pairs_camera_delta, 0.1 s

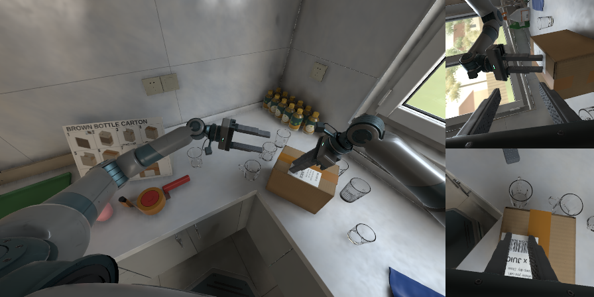R 290 71 639, -36 46 81, 55 -60 58, 32. L 153 -22 607, 98 20 -1, -12 63 77, 77. Base. Head 12 46. Camera 696, 0 -69 -72

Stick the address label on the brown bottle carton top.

R: position x=-1 y=-3 z=-4 rotation rx=-0.1 ry=+0.0 rz=+0.0 grip=-1 | L: position x=+0 y=+0 z=+1 rotation rx=-0.1 ry=+0.0 rz=+0.0 | base forward=+0 left=+0 turn_left=+0.0
